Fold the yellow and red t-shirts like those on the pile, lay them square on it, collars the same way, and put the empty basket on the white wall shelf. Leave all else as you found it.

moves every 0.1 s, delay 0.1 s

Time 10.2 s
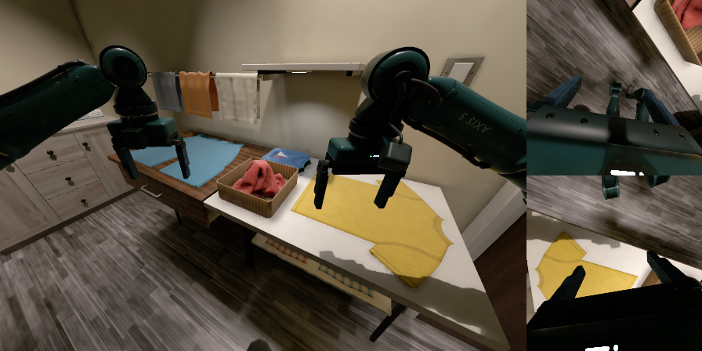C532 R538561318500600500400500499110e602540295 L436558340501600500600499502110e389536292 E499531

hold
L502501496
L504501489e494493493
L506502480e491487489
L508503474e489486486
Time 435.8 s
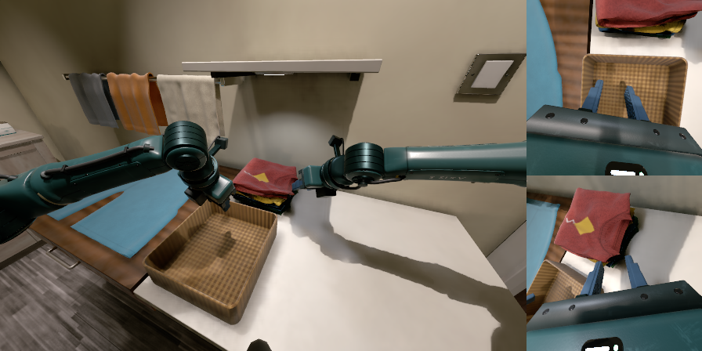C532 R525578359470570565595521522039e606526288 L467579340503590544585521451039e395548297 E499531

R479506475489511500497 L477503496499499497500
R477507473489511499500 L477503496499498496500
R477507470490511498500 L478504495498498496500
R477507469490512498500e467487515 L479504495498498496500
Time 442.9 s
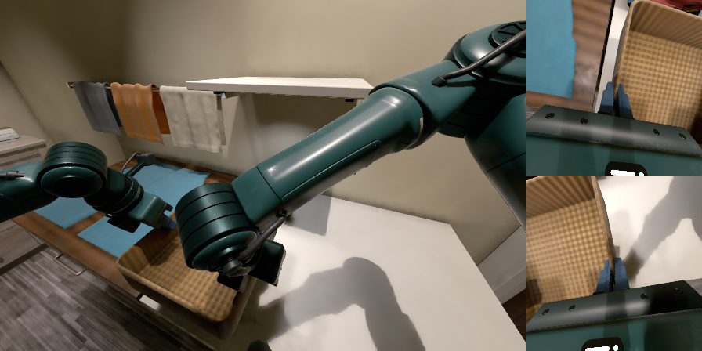C532 R493584303515591539592502461005e552508302 L442583326519591538592498460005e369552268 E499531

R500477501e504477500 L502478499e498478497
R500476501e505477500 L502476499e498477497
R499477501e504478500 L501478499e498478496
R499479502e504479500 L501480499e498479496
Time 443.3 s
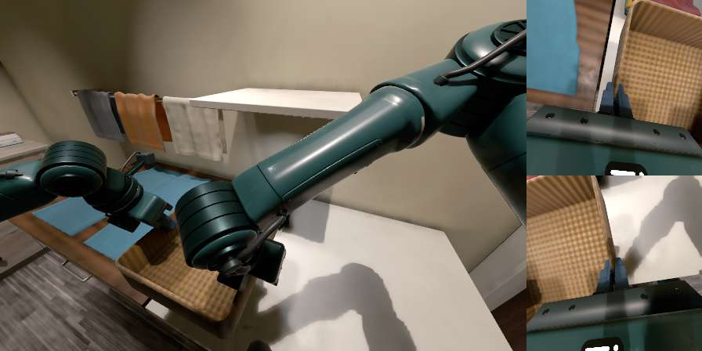C532 R493583303515591539592502461005e553507302 L442583326519591538592498460005e369552268 E499531

R499479502e504479500 L501480499e498480496
R500478502e504478500 L502479499e498480497
R500477501e504477500 L502478499e498478497
R500479501e503478500 L501480499e498478496
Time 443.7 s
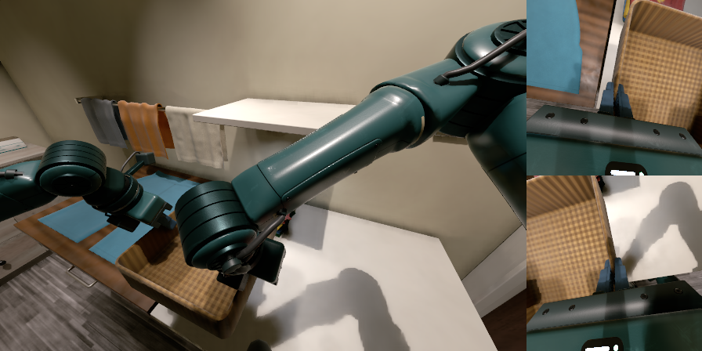C532 R493583303515591539592502461005e552507302 L442583326519591538592497460005e369552268 E499531

R499484501e502481502 L501485499e498481495
R499492502 L501493499e499489496
Le497496495
R500499501e504499499 L502500499e498500496
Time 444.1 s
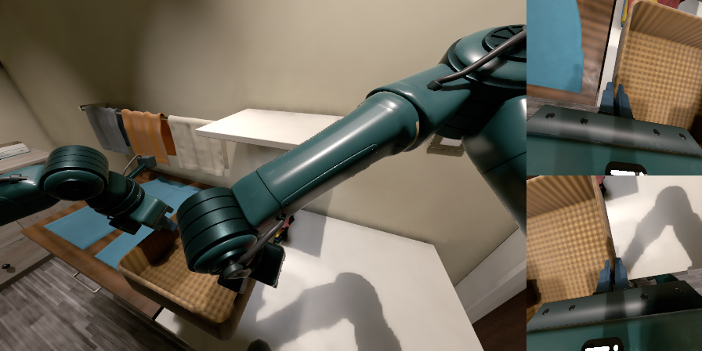C532 R493585303515591539592502461005e552508302 L442585326519591538592498460005e369553267 E499531

R500497501 L502497499e500499498
R499496501 L501497499e498498496
R499497501 L501498499e497497495
R499495502 L501496500e499496497
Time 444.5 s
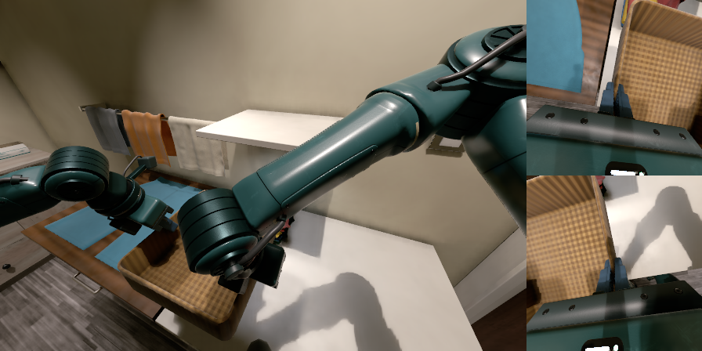C532 R493585303515591539592502461005e552508302 L442585326519591538592498460005e369553267 E499531

R500494502 L502495499e500496498
R500495501 L502496499e499495497
R500495501 L502496499
R499495501 L501495499
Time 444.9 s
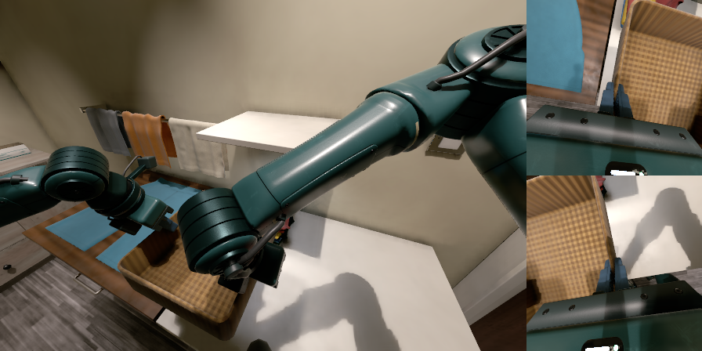C532 R493586303515591539592502461005e552508302 L442585326519591538592497460005e369553267 E499531

R499495502e504496500 L501495499e498496496
R499495502e504495500 L501496499e498495496
R500495501e504495500 L502497499e498495496
R500496501 L502497499
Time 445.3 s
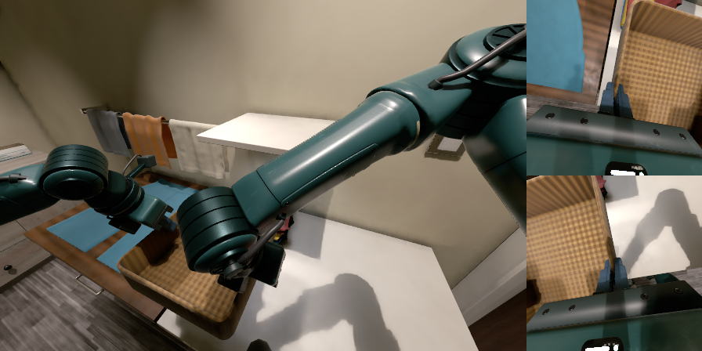C532 R493585303515591539592502461005e552508302 L442585326519591538592498460005e369552267 E499531

hold
R499498502 L501499499
L501499499
hold
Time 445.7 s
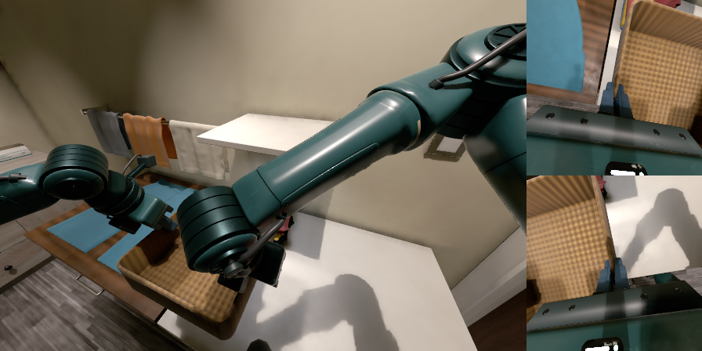C532 R493585303515591539592502461005e552508302 L442584326519591538592498460005e369552267 E499531

R500499501
hold
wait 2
E500488
E501462
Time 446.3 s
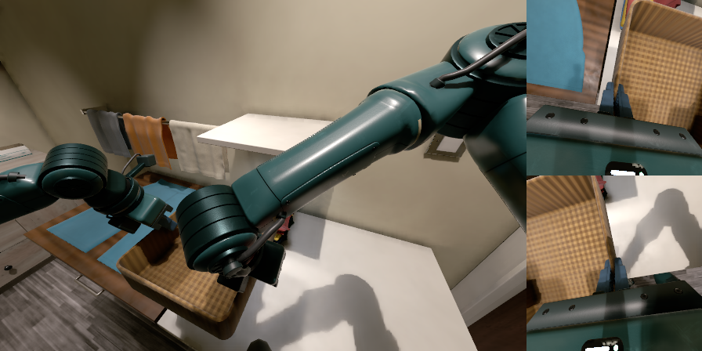C531 R493584303515591539592502461005e552508302 L442584326519591538592498460005e369552267 E499531

E503429
E504404
E504397
E503411
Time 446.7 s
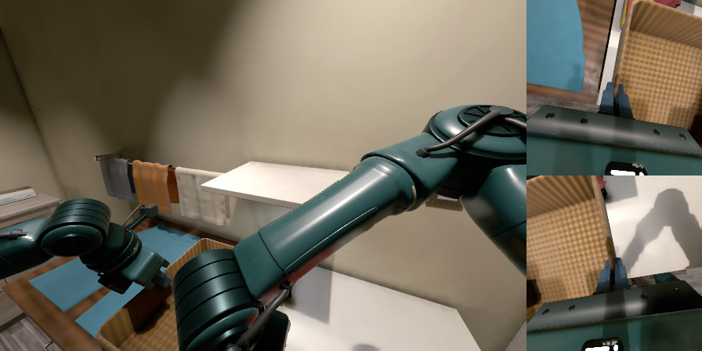C515 R494590303515591539592502460005e553514301 L443590327519591537591498459005e369558269 E499515

E502443
hold
hold
hold
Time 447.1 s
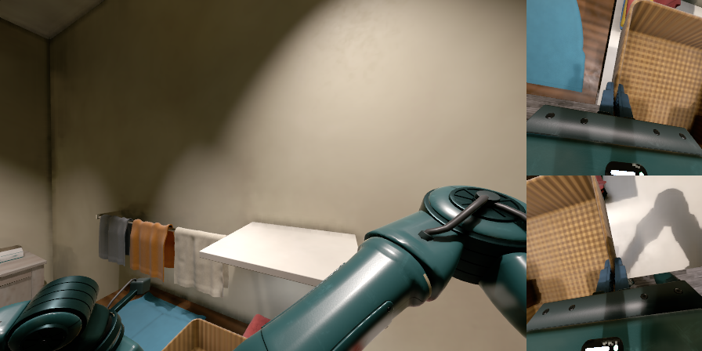C501 R495595304515591539591502459005e554519303 L444595329520591537591498458005e370563272 E500500

hold
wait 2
R500492501 L501493499
R500485501 L501486499
R500477500 L500478498
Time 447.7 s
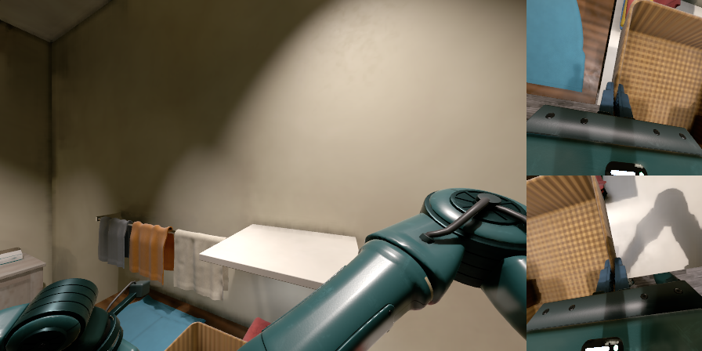C500 R495595304516591539591502459005e554519302 L444594329520591537591497458005e370563272 E500500

R500473500 L500474498
R500471500 L499471499
R500471501 L499471499
R501471501 L499471499
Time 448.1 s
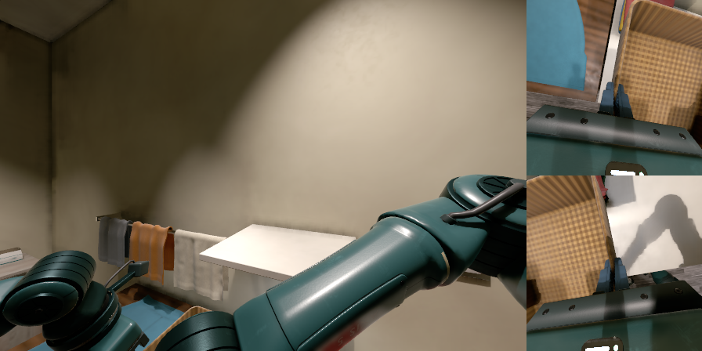C500 R494584304515591539591502459005e556515300 L444584328520591537591497458006e371560274 E500500

R501470501 L499471500
R502470500502500502500 L499472500
R502470500 L499471500e502489503
R502471501 L498471500e503486503
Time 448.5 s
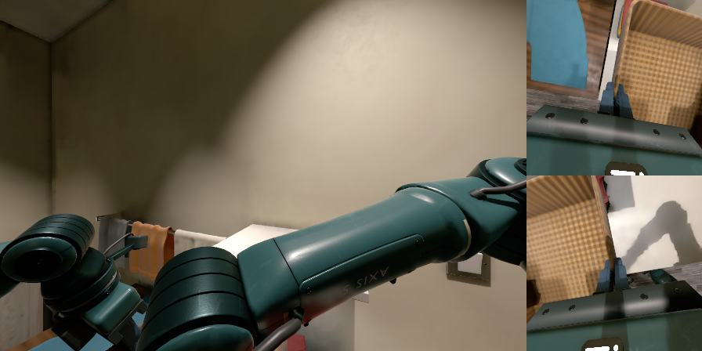C500 R494572303515591539591502459005e559510296 L444572328520591537591497458006e373556277 E500500

R502471501502500503500 L498471501e504489505
R503471501 L498472501e505491506
R503470501 L498471501e505491506
R503470501 L497471502e505489505
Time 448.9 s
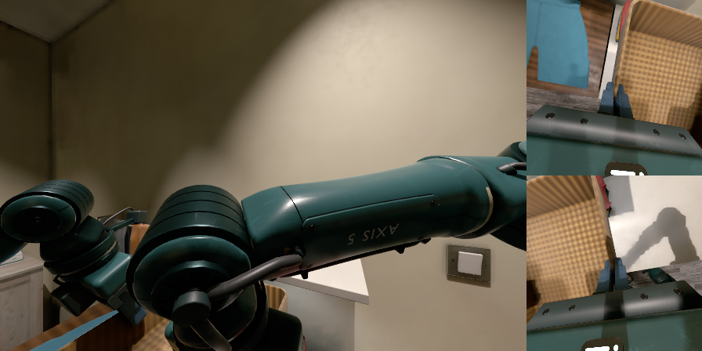C500 R494561303515591539591502459005e560507293 L444561328520591537590497457006e375551280 E500500

R503470501 L497471502e506488505
R504470502e509487485 L497471502e505485502
R505471502e509483480 L497471502e504482499
R504472501 L497472502e503481497
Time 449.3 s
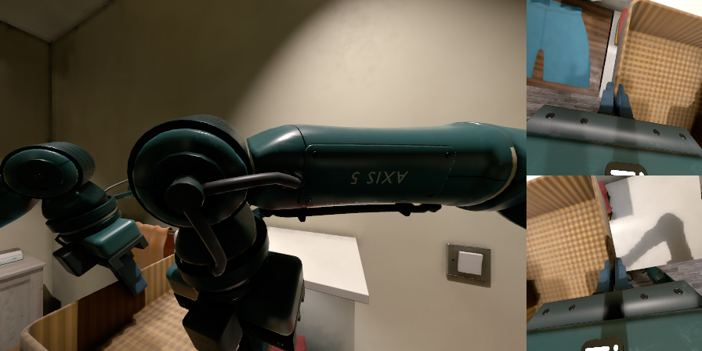C500 R495549303515591538591502460005e561503289 L444548328521591537590497457006e378545283 E500500

R504474501 L497475503e503482496
R504479502502500502500e507493490 L496480503e502485496
R504484501e507492489 L496486502e501490496
R504491500 L496492502
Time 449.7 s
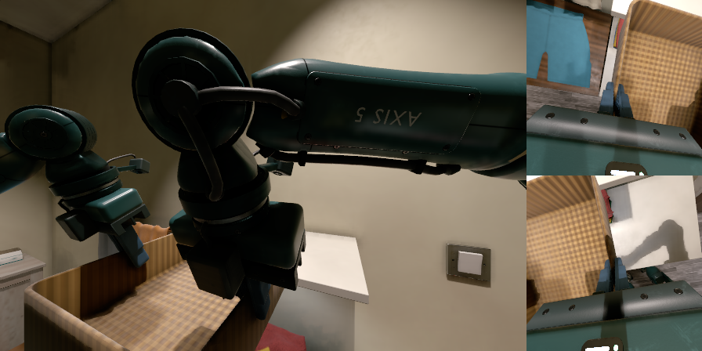C500 R495538304515591539591502460005e561498284 L444538328521591537590497457006e380536282 E500500

R504496500
L496500502499502499500
hold
hold
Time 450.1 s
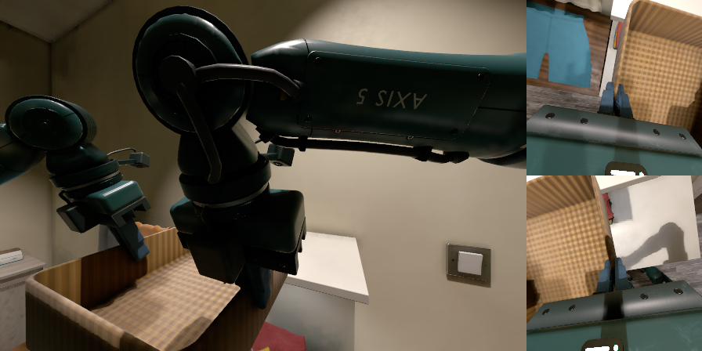C500 R495536304515591539591502460005e561497282 L444536329521590537590497457006e381534282 E500500

B500500499
B501504490
B503510473
L495500502 B506517455
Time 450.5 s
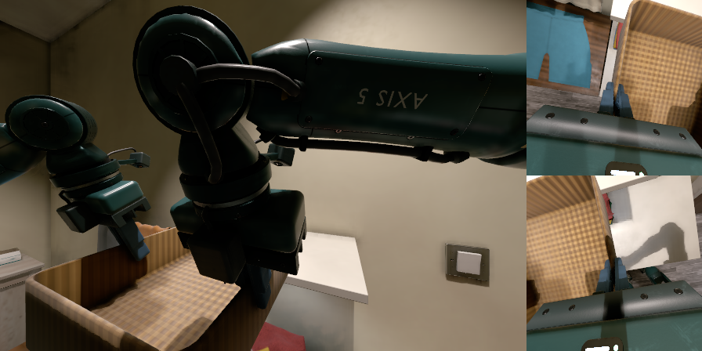C500 R495536304515591539592502460005e561497282 L444536329520590538590497457006e381534282 E500500

B508521443
B509523438
B508522441
B506518451
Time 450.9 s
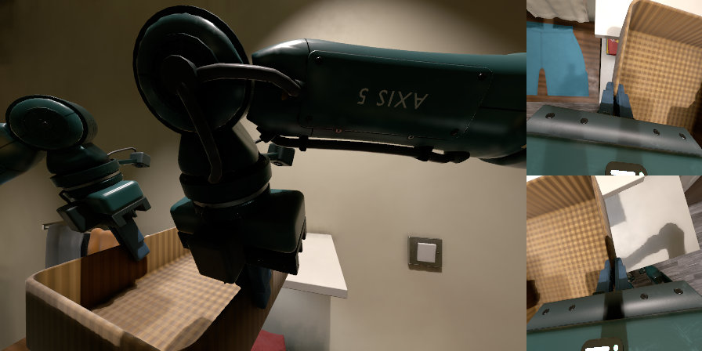C500 R495536304515591539591502460005e562497282 L444536329520590537590497457006e381534282 E500500

B504512466
hold
hold
hold
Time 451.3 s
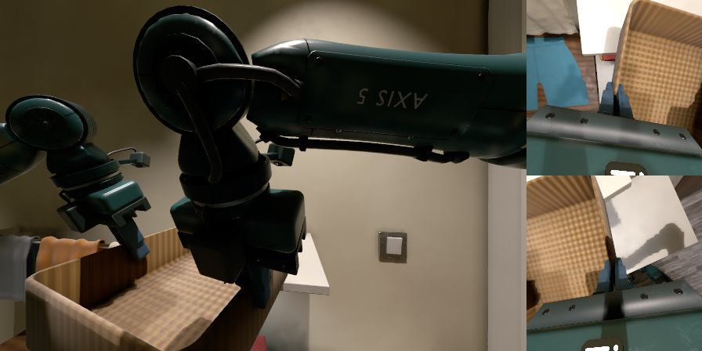C500 R495536304515591539591502460005e562497282 L444536329520590537590497457006e381534282 E500500

hold
hold
hold
hold
R502500506500499500500 L502500504500499500500
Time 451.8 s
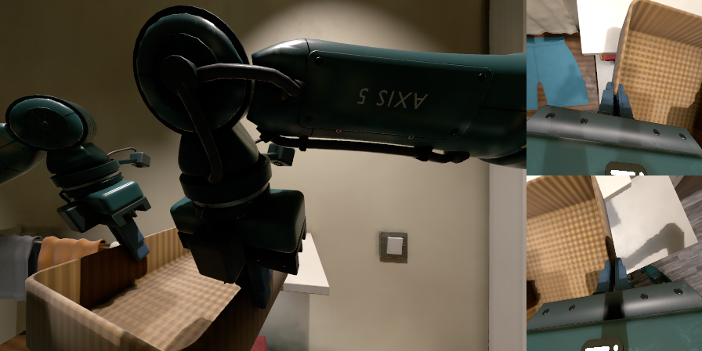C500 R495536304515591539591502460005e562497282 L444536329520590537590497457006e381534282 E500500

R504500513500498500500e505500499 L503500510500498500500e503495501
R507501521500497501500e510499496 L505500515500499499500e504492501
R508500524501496502500e511501499 L506499517500499499500e506493504
R508499525501496502500 L506499518500498499500
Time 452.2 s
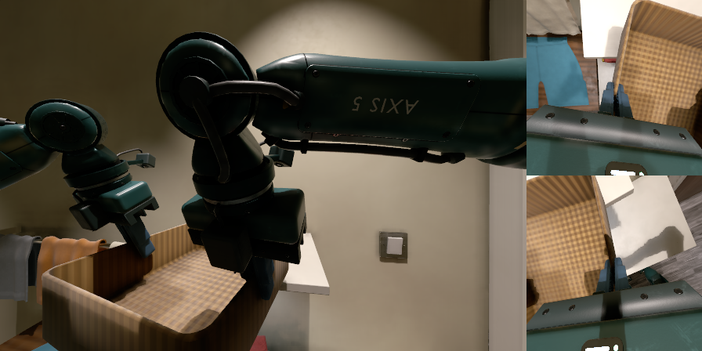C500 R497536308515591539592501462005e563497282 L445536332518591538592498461005e383532283 E500500

R508500526501496501500 L506500519500498498500
R508500527501496501500 L506501519500499498500
R507500526501496502500 L506500519500499498500
R507500526501496502500 L506500518500498499500
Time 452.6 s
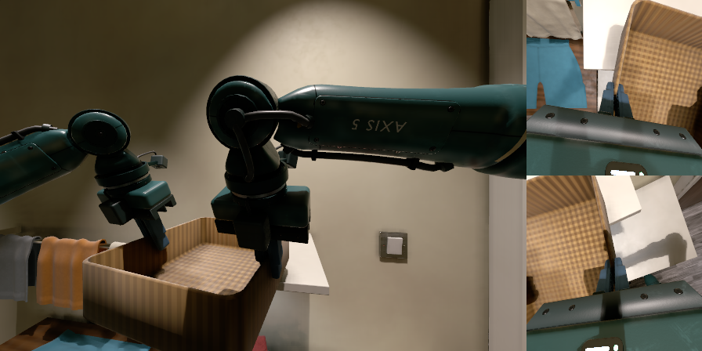C500 R500536319513591539594501467005e566500284 L447536340515591540594499467005e387530286 E500500

R507500526501496502500 L506500518500498499500
R507500526501496502500 L507500518500499498500
R507500526501496502500 L507500518500499498500
R507500526501496502500 L507500519500499498500
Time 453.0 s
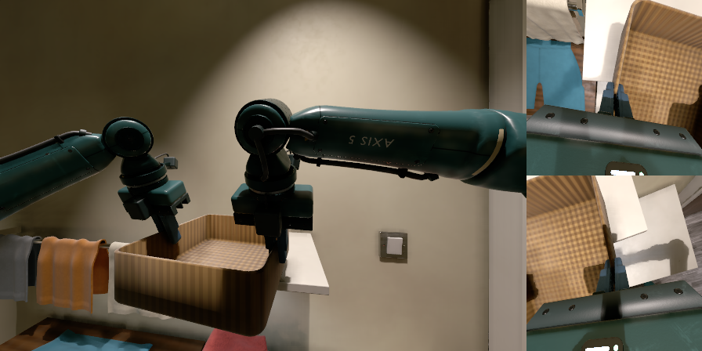C500 R504537330511591540596501473005e569503288 L450536348513591540596499472005e391529290 E500500

R506501526501497502500 L507501519500499498500
R506501526501497502500 L507501519500499498500
R506500527500496502500 L506501519500499498500
R506500527500497502500 L507500519500499498500e512496507
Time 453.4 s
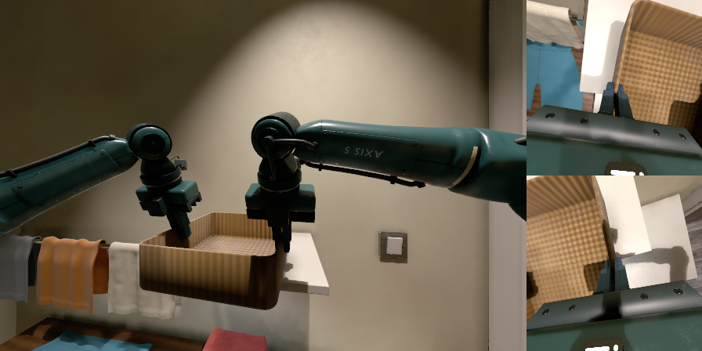C500 R507537341508591541597501478005e570506291 L452537356511590541597499477005e397528294 E500500

R505501526501497502500 L507501520500500499500
R505501526501498502500 L507501521500500499500
R505501526501498501500 L507502521
R504501527501498502500 L507502522500501498500
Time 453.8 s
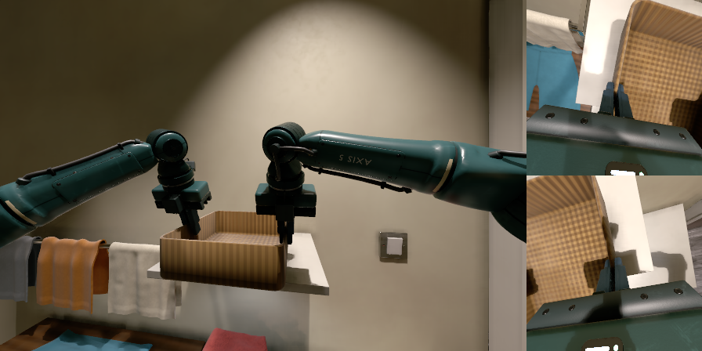C500 R510537352507591541598501482005e569510294 L454537364509591541598499482005e403527297 E500500

R504502527501498502500 L507502522500501498500
R504502527 L507503523
R504503527 L507504524500502499500
R502505525501500502500 L506505523500502499500
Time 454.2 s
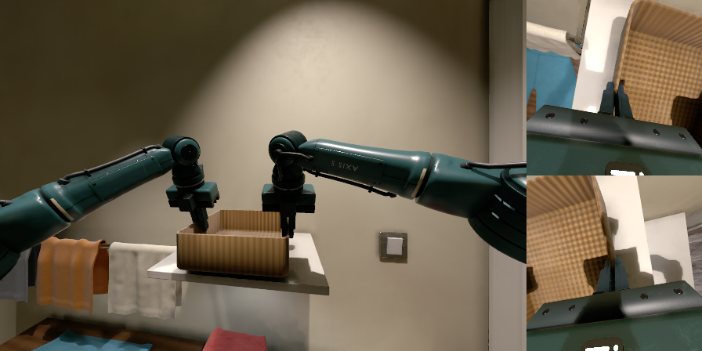C500 R513538363506591541599501485005e566513297 L456538374508591542599498484005e410527301 E500500

R502506521 L506506520
R501507516501500502500 L505508515
R500507511 L504508510
R498505506 L503506505
